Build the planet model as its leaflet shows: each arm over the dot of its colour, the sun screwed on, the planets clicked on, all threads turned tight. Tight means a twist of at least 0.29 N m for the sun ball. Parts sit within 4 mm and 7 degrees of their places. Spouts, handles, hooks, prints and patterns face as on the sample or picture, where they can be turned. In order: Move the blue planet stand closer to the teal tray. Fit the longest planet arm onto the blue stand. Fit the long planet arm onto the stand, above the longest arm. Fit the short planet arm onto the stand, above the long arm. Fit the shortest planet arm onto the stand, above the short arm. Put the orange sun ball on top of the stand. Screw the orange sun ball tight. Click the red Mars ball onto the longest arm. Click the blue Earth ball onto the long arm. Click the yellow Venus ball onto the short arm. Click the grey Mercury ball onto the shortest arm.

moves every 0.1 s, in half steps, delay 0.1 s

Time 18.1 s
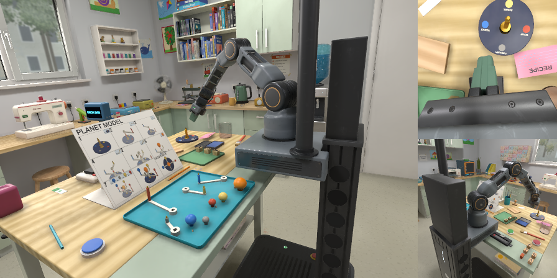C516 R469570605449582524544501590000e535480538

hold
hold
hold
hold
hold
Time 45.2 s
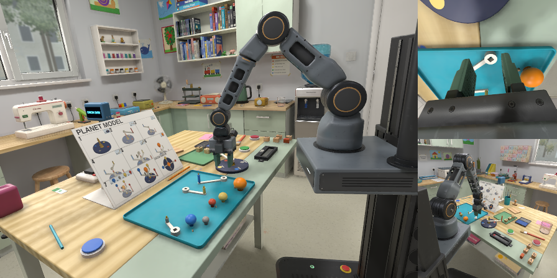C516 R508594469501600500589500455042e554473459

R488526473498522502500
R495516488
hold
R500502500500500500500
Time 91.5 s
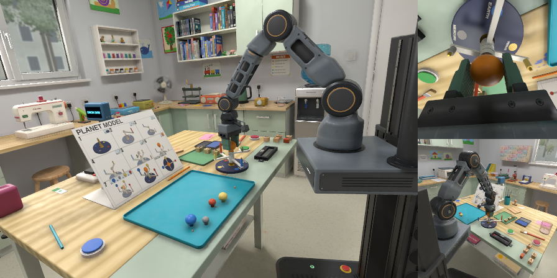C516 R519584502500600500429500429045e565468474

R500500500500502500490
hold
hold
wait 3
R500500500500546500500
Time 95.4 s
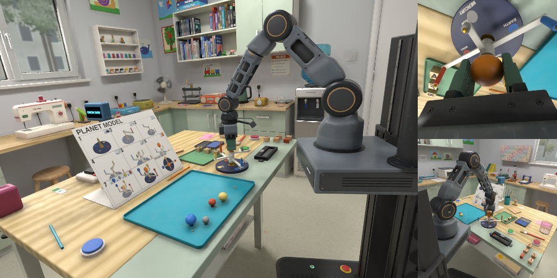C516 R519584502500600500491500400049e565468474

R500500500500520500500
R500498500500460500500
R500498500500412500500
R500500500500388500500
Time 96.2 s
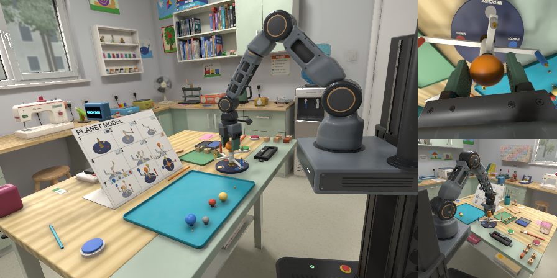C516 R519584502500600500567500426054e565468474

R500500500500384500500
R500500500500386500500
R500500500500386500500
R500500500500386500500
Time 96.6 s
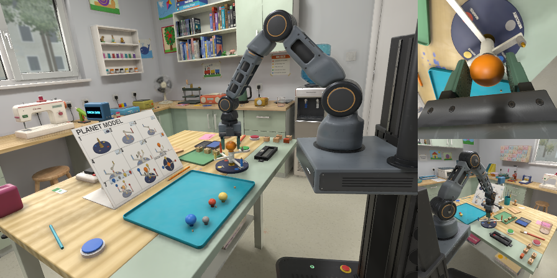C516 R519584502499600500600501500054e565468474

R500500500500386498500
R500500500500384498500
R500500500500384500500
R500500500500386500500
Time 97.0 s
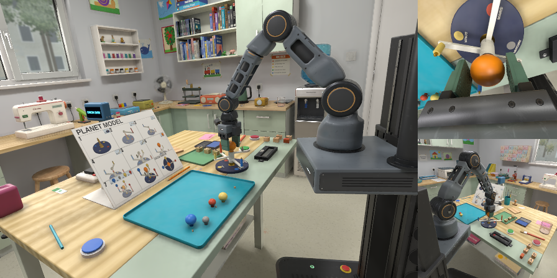C516 R519584502500600500560500580054e565469474

R500500500500386500500
R500500500500384500500
R500500500500386500500
R500500500500386500500
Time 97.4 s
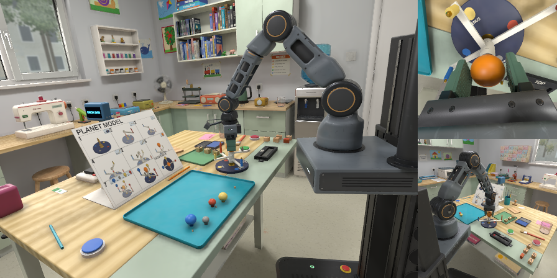C516 R519584502500600500482500598054e565469474

R500500500500386500500
R500500500500386500500
R500500500500384500500
R500500500500384500500
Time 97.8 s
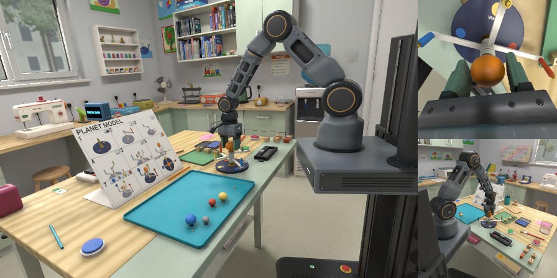C516 R519584502500600499415500553054e565469474

R500500500500386500500
R500500500500386500500
R500500500500386500460
R500500500500384500460
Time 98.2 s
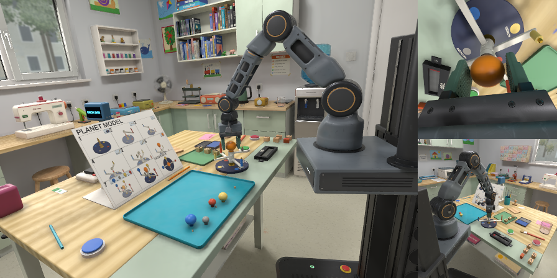C516 R519584502500600499401500484054e565469474

R500500500500392500460
R500500500500430500500
R500500500500474500460
R498500500500496502490
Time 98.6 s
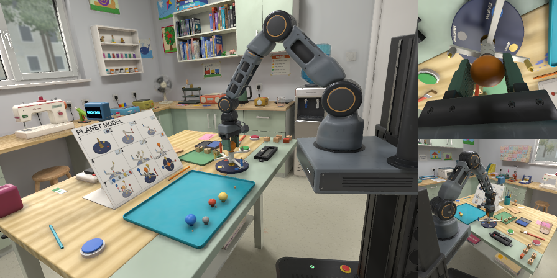C516 R519584502500600500429500429045e565469474

R498500500500500502490
R498500500500500500490
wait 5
R498500500500548500500
R498500500500594500500
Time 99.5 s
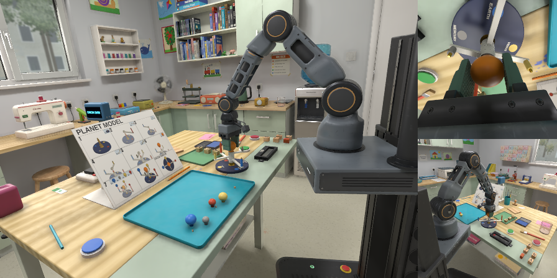C516 R519584502500600500422500438045e565469474

R498500500500614500500
R500500500500616500500
R500500500500616500500
R500500500500612500500
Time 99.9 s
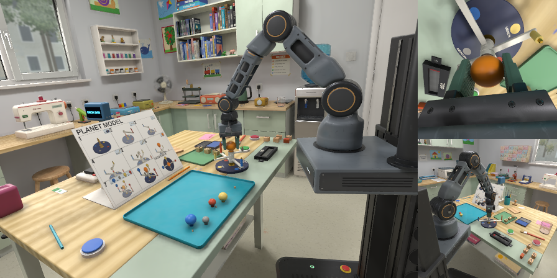C516 R519584502500600499400500504045e565469474

R500500500500586500500
R500500500500556500500
R500500500500540500500
R500500500500538500500
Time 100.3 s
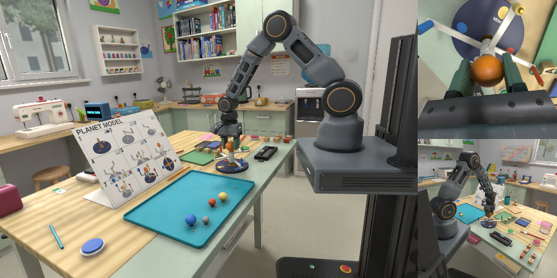C516 R519584502500600499417500556045e565469474

R500500500500538500500
R500500500500544500500
R500500500500568500500
R500500500500596500500
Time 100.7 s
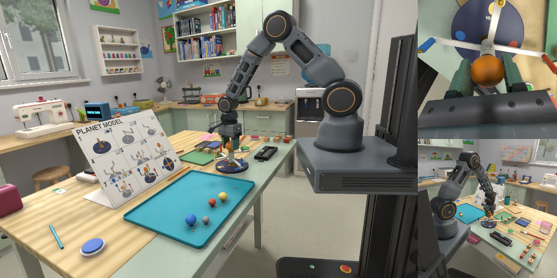C516 R519584502500600499446501584045e565469475

R500500500500612500500
R500500500500614500500
R502500500500614500500
R502500500500614500500
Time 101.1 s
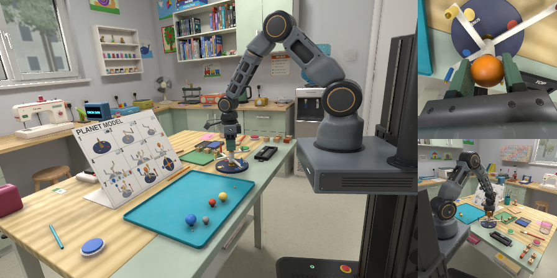C516 R519584502500600499513501599045e565469475

R502500500500616500500
R502500500500616500500
R500500498500614500500
R500500498500614500500
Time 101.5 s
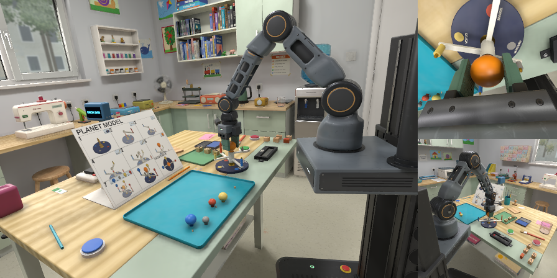C516 R519584502500600499582501557045e565469475

R500500498500616500500
R500500498500616500500
R500500498500614500500
R500500498500614500500
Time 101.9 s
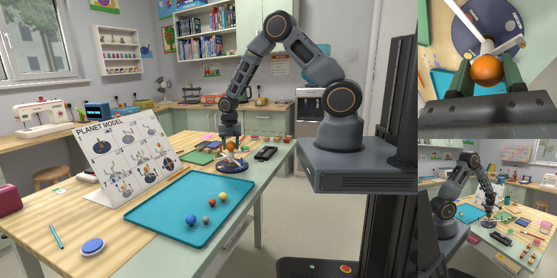C516 R519584502500600500598500478045e565469475

R500500498500616500500
R500500498500616500500
R500500498500616500500
R498500498500614500510
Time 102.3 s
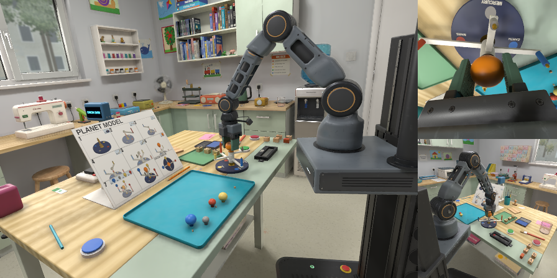C516 R519584502500600500549500413045e565469475

R498500500500614500500
R498500500500608500500
R498500500500570500500
R500500500500520500500
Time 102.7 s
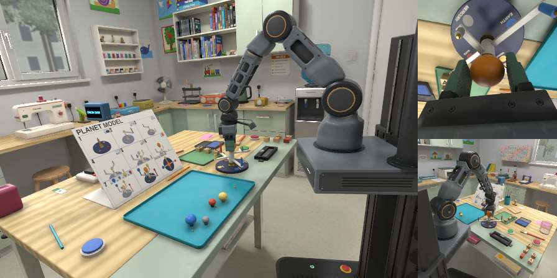C516 R519584502500600500474500403055e564469475

R500500500500458500500
R500500500500412500500
R500500500500388500500
R500500500500384500500
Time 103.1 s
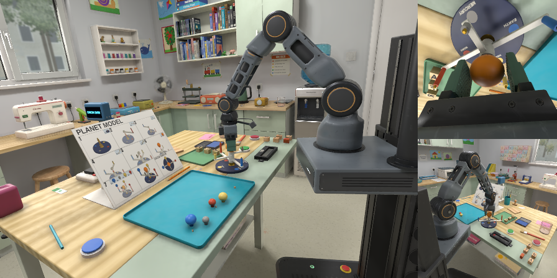C516 R519584502500600500521500402055e564469474

R500500500500384500500
R500500500500386500500
R500500500500386500500
R500500500498386500500
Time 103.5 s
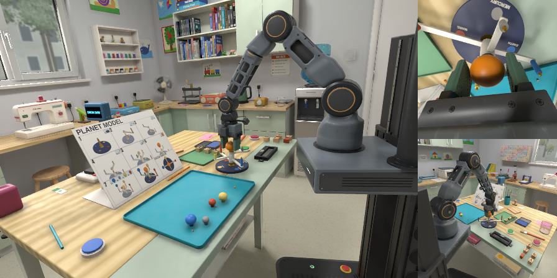C516 R519584502500600500581500441055e564469474

R500500500498386500500
R500500500500384500500
R500498500502384500500
R500498500500386500500
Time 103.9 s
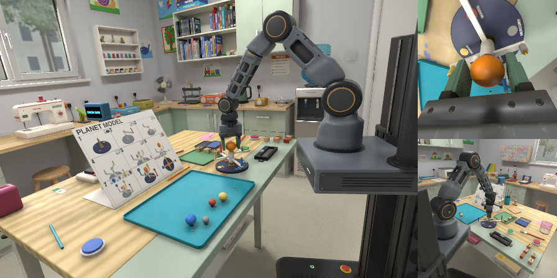C516 R519584502500600500598500519055e564469475

R500500500500386500500
R500502500500386500500
R500500500500384500500
R500500500500384500500
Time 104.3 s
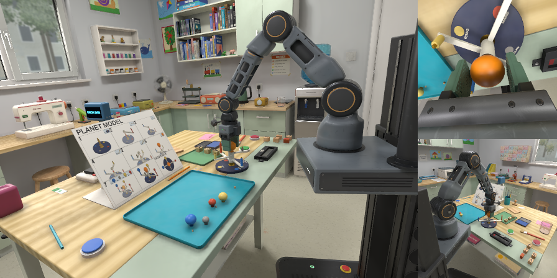C516 R519584502500600499543501590055e565469475

R500500500500386500500
R500500500500386500500
R500500500500384500500
R500500500500386500500
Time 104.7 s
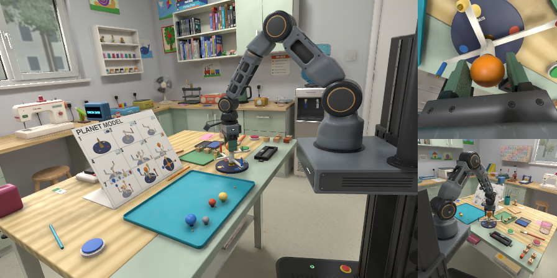C516 R519584502500600499462501593055e565469475

R500500500500386500500
R500500500502384500500
R500500500502384500500
R500498500500386500500
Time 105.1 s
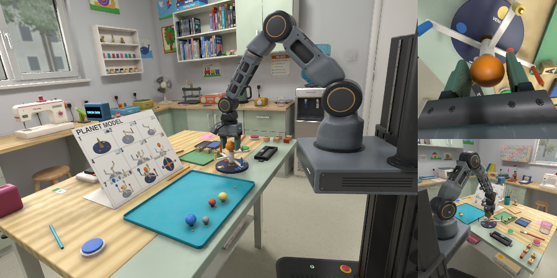C516 R519584502500600500410500544055e564469475

R500500500500386500500
R500500500500386500460
R500500500500384500460
R500500500500392500460
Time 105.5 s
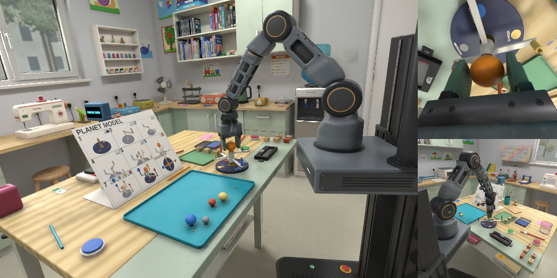C516 R519584502500600500407500465055e564469475

R500500500500432500500
R500500500500474500460
R500500500500496500490
R500500500500500500490
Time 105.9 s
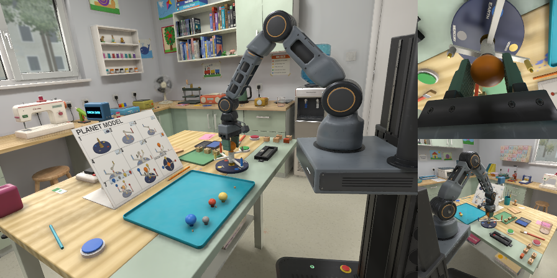C516 R519584502500600500429500430045e565469475

R500500500500500500490
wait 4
R498500500500546500500
R498500500500592500500
R498500500500614500500
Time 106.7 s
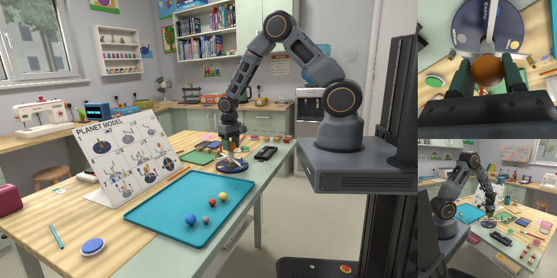C516 R519584502500600500416500446044e565469475

R498500500500616500500
R498500500500616500500
R498500500500610500500
R498500500500586500500
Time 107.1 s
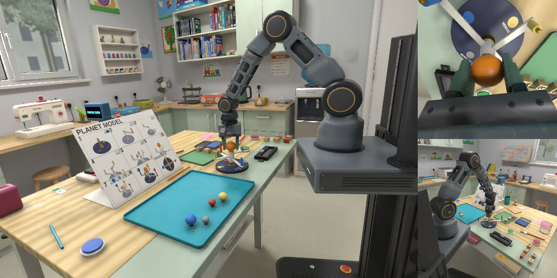C516 R519584502500600500403500525044e564469475

R500500500500558500500
R500500500500542500500
R500500500500538500500
R500500500500538500500
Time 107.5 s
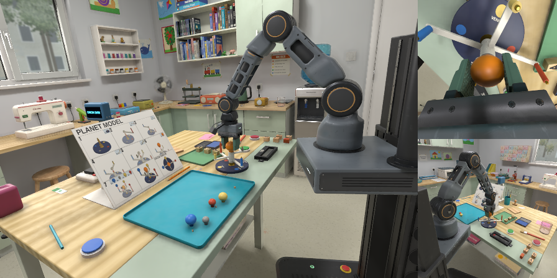C516 R519584502500600500424500565044e564469475

R500500500500542500500
R500500500500568500500
R500500500500596500500
R500500500500612500500
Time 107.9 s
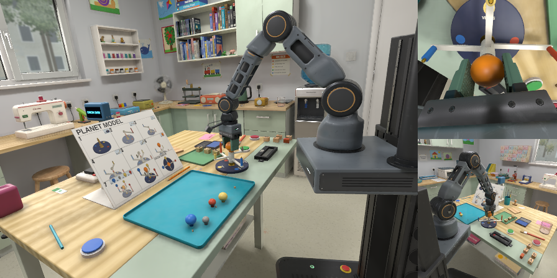C516 R519584502500600500463500593044e564469475

R500500500500610500500
R500500500500584500500
R500500500500556500500
R500500500500542500500
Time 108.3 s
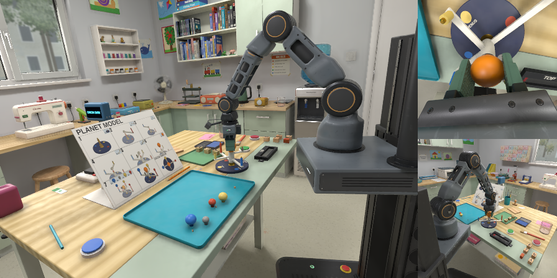C516 R519584502500600499520501598044e564469475

R500500500500538500500
R500500500500538500500
R500500500500542500500
R500500500500568500500
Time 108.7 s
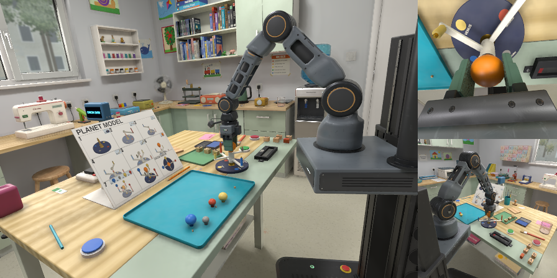C516 R519584502500600499547501588044e564469475

R500500500500596500500
R500500500500612500500
R500500500500614500500
R500500500500616500500
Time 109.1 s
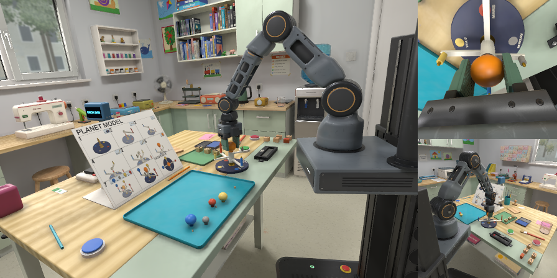C516 R519584502500600499592500539044e564469475

R500500500500616500500
R500500500500616500500
R500500500500490500500
hold
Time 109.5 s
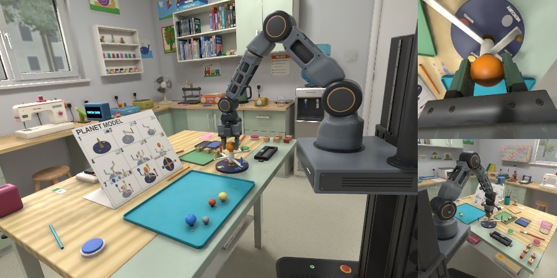C516 R519584502500600499597500477044e564469475

hold
hold
hold
R500502500500508500500
R500506500500518500500
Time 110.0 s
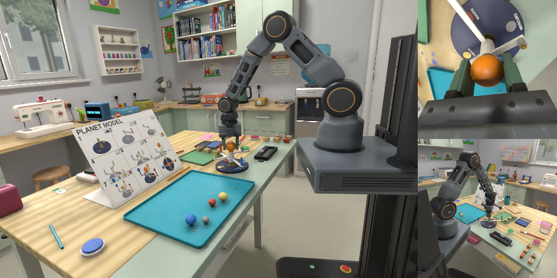C516 R519584502500600499600500492044e564469475

R500508500500522500500
R500508500500522500500
R500508500500524500500
R500508500500524500500
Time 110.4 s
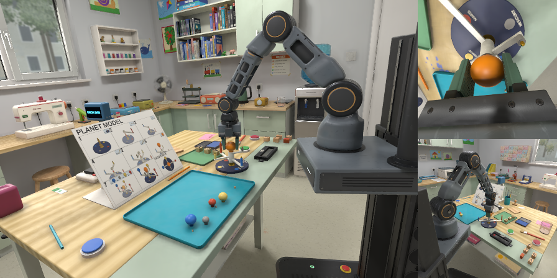C516 R519584502500600499598500478044e564469475

R500508500500518500500
R500508500500514500500
R500508500500512500500
R500508500500510500500
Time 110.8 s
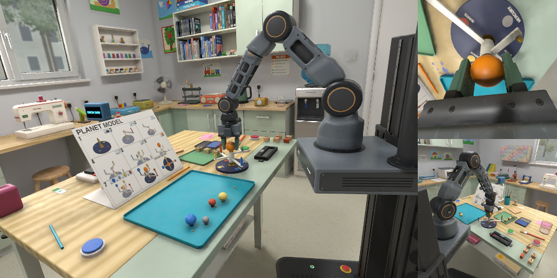C516 R519584502500600499595500469044e564469475

R500508500500510500500
R500508500500512500500
R500508500500512500500
R500508500500512500500
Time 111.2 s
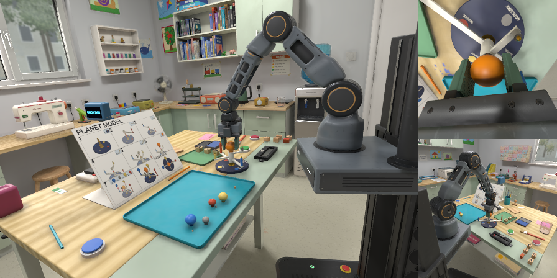C516 R519584502500600499593500464044e564469475

R500508500500512500500
R500508500500512500500
R500508500500510500500
R500508500500512500500
